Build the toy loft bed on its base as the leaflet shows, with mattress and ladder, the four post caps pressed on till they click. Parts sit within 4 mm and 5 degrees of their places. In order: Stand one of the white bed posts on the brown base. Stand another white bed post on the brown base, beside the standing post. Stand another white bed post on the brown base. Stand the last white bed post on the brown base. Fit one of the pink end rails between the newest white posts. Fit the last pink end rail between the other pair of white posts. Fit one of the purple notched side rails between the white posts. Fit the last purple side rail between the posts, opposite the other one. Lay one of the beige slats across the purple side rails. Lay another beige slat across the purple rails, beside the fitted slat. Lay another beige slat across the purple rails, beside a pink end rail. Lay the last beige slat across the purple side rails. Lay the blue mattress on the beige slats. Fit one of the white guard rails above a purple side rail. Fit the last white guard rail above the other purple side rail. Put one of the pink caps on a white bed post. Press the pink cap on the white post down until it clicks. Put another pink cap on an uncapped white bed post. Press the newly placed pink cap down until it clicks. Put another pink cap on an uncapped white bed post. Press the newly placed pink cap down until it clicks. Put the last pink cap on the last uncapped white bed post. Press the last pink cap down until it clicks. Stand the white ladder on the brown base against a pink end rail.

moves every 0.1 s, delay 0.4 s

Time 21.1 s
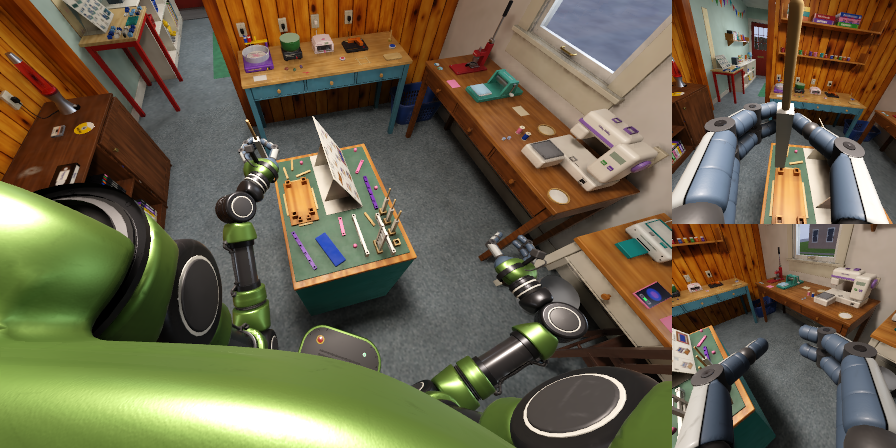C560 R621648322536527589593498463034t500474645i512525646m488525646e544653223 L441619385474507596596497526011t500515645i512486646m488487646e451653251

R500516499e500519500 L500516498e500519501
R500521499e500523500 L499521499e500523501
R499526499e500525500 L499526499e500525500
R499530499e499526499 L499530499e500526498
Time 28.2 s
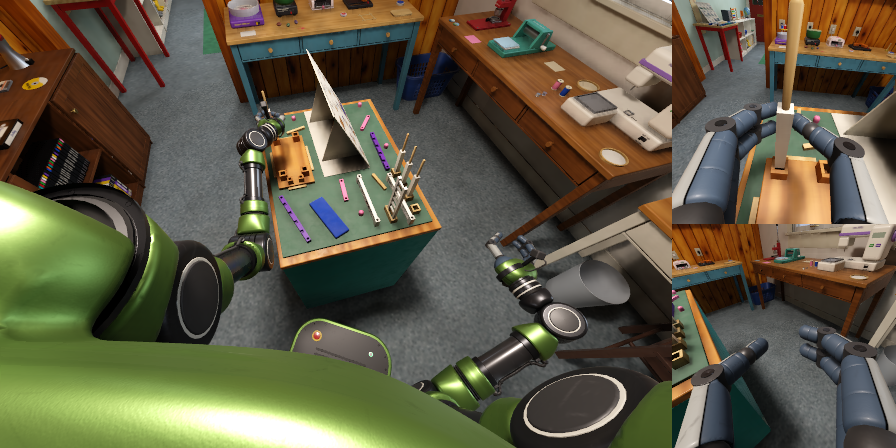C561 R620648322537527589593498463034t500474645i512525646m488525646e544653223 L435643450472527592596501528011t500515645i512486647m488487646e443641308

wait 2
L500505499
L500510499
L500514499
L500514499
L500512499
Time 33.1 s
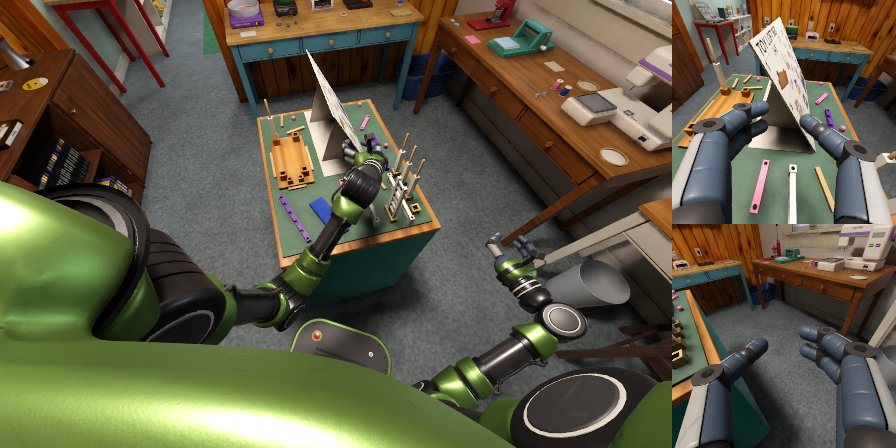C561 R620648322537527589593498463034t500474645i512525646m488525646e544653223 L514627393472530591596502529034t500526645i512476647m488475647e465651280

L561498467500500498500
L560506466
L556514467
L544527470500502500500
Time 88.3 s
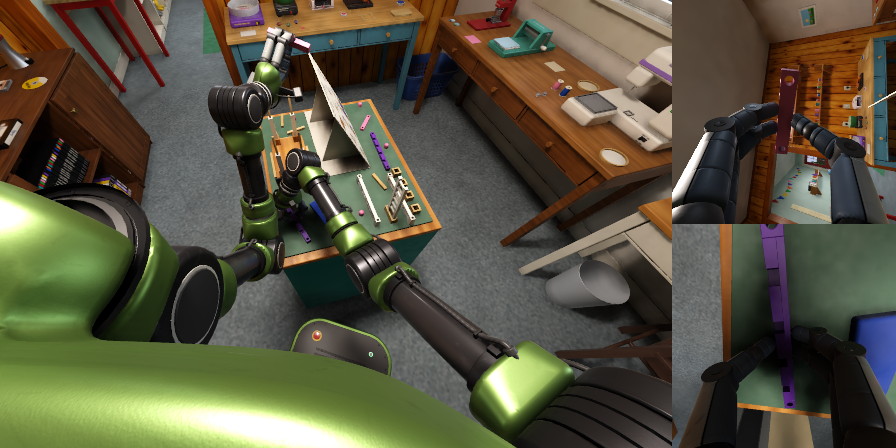C561 R461675357501600500584499554016t500482646i512516647m488515647e519620291 L470566408535467588493592538012t500515645i512487646m488487646e451642308

Rt500511496i500494497m500492497
Rt500511496i500493497m500491497
R501496499
R502487499
R501479499
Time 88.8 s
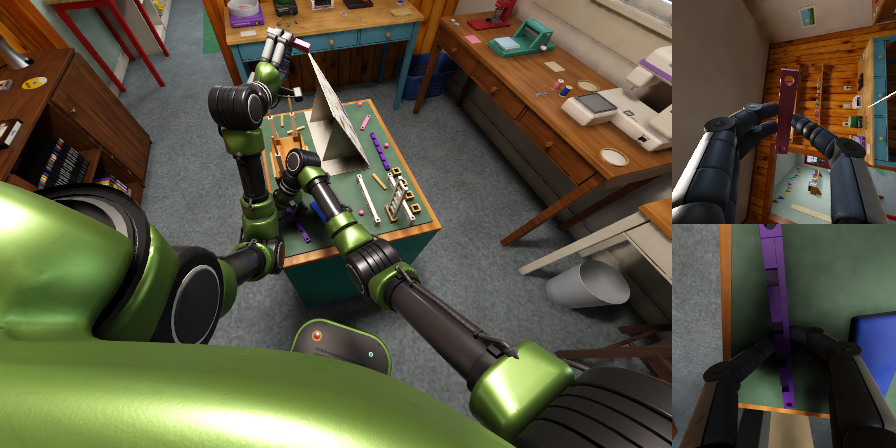C561 R461675357501600500584499554012t500484646i512514647m488513647e519620291 L470566408535467588493592538012t500515645i512487646m488487646e451642308

R501474498500501501500
R501478498
hold
R501494499
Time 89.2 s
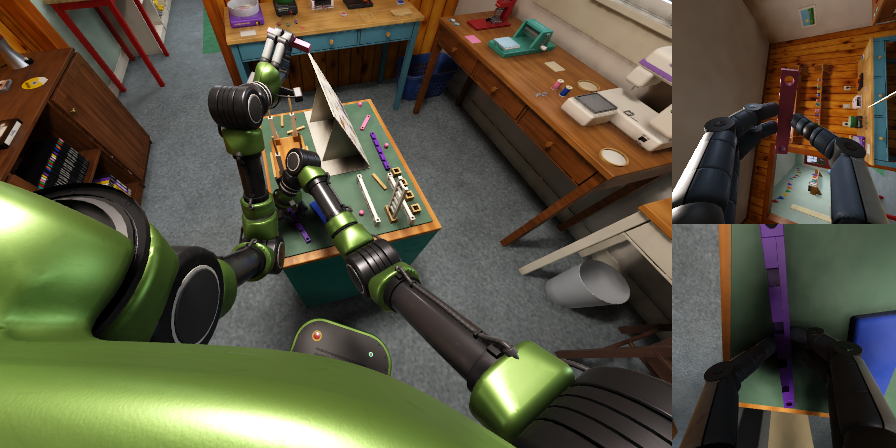C561 R461674357501600500584499554011t500485645i512513647m488513647e519620291 L470566408535467588493592538012t500515645i512487646m488487646e451642307

Li500505499
hold
hold
hold
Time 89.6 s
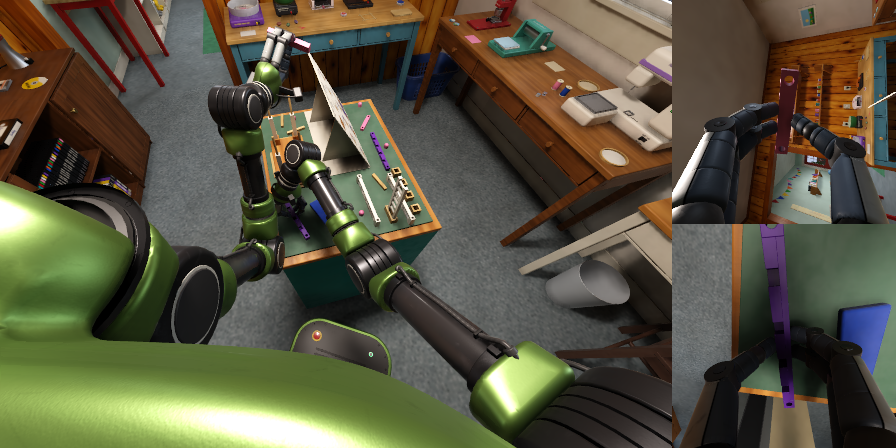C561 R462667357500600500585500553011t500485645i512513647m488513647e519620291 L470565407535467588493592538012t500515645i512487646m488487646e451642308

hold
R505491494500501501500
R511483488501503503500
R524480476503507505500
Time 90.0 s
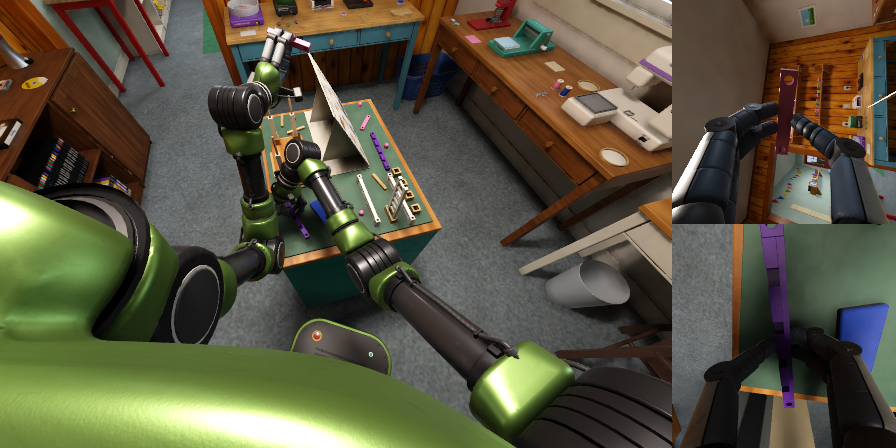C561 R462667357500600500585500553011t500485645i512513647m488513647e519620291 L470566408535467588493592538012t500515645i512486646m488487646e451642307

R536483465504511508500
R546489456505514509500
R550493453505515510500
R552496452505516509500
R553498453504517508500
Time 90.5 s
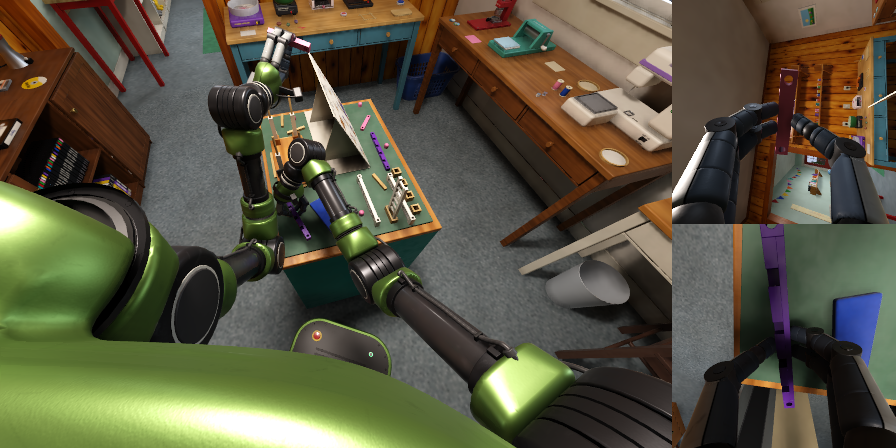C561 R465663354497600502586502551011t500485645i512513647m488513647e522625287 L470566407535467588493592538012t500515645i512487646m488487646e451642307

R554499454505518505500
R554500455505519503500
R554500456506520501500
R555500458507521500500
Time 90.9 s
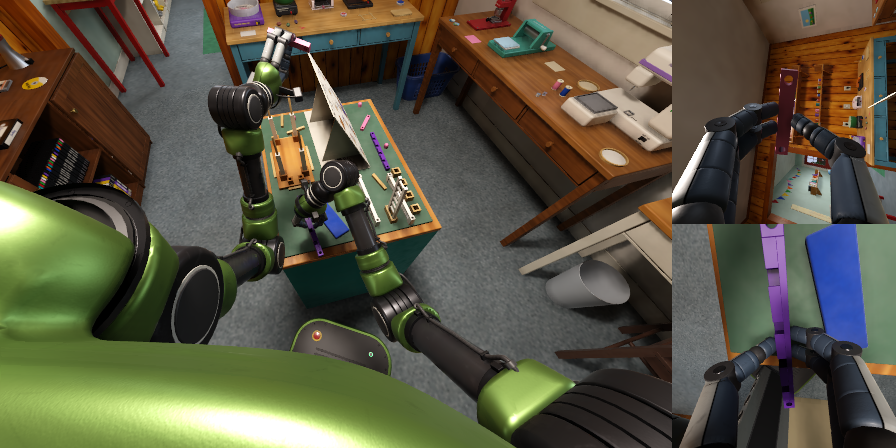C561 R480660340487599510593509536011t500485645i512513647m488513647e536642269 L470565408535467588493592538012t500515645i512487646m488487646e451642308

R557500463507522499500
R560500470507522498500
R562499484507521497500
R564498498506520497500
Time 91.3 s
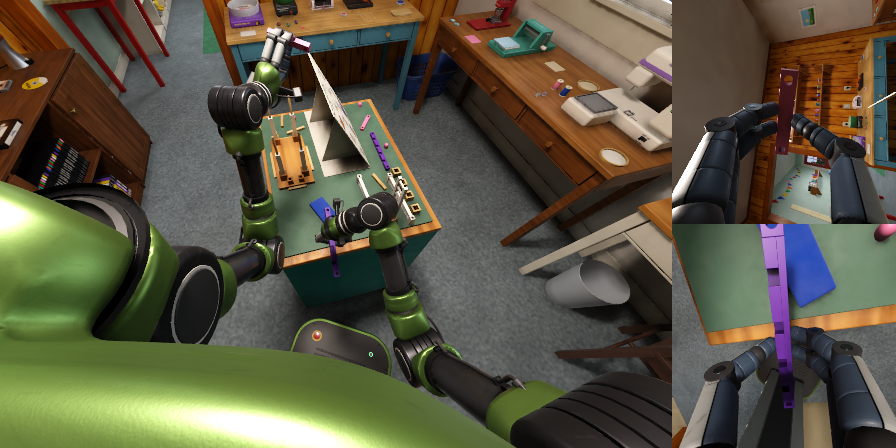C561 R498660325485597519598512516011t500485645i512513647m488513647e548652247 L470566408535467588493592538012t500515645i512487646m488487646e451642308

R563496513505518497500
R561496523504516498500
R558495532503513498500
R555495538503512498500
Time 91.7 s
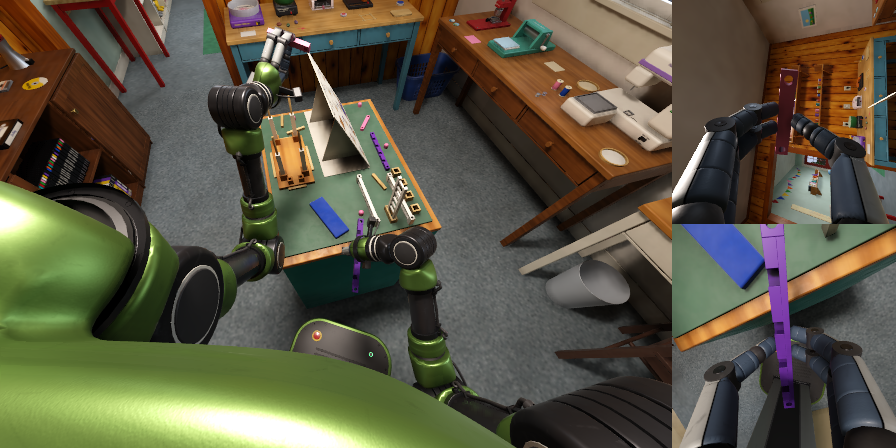C561 R518660316492595530599511491011t500485645i512513647m488513647e555654225 L470565408535467588493592538012t500515645i512487646m488487646e450642308

R552494541502510497500
R548494541501509498500
R539494535501507498500
R529495527501505499500
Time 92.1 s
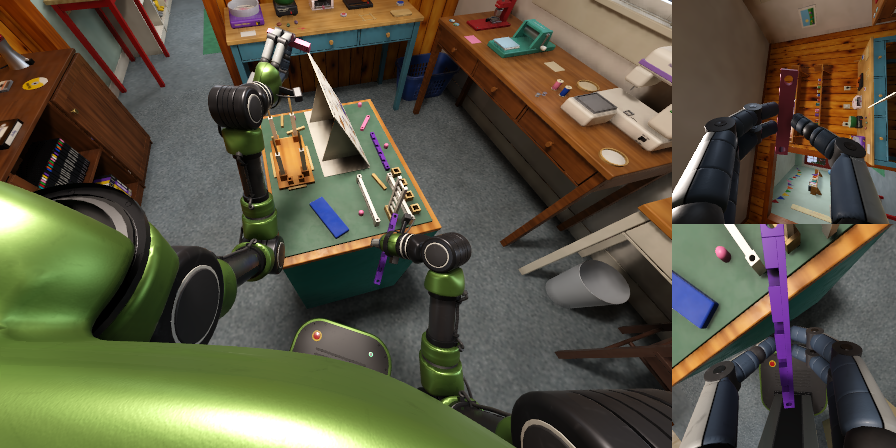C561 R536659320499594535596510475011t500485645i512513647m488513647e555654224 L470566408535467588493592538012t500515645i512487646m488487646e451642308

R517497516501503499500
hold
hold
Li500506498
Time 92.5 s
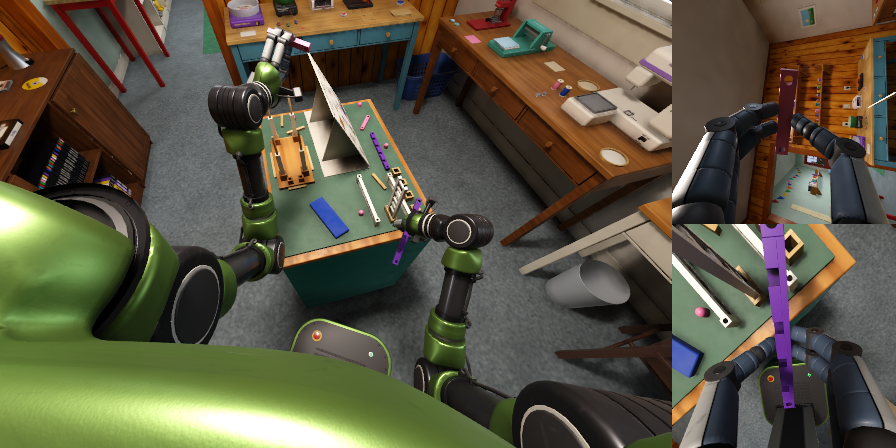C561 R555657335506593537592509463011t500485645i512513647m488513647e556654237 L470566408535467588493592538012t500515645i512487646m488487646e450642308

R500499499
hold
R500498499 L500498499
R500494499e500495501 L500494499e500495500
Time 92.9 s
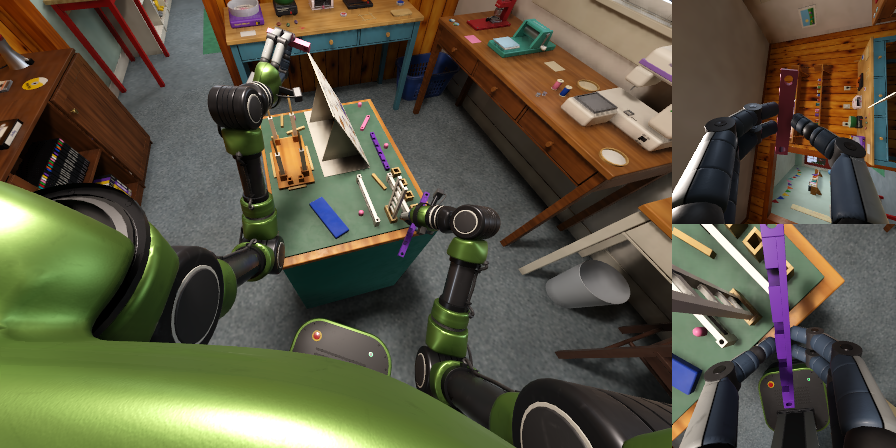C561 R559656339507593537592509461011t500485645i512513647m488513647e557653241 L470565408535467588493592538012t500515645i512487646m488487646e450642308

R500488499e500489501 L500488499e500489500
R500481499e500482501 L500481498e500482499
R500475499e500477501 L500475498e500477501
R500470499e501474503 L500469498e501472503
R500468499e501472504 L500467499e501470504
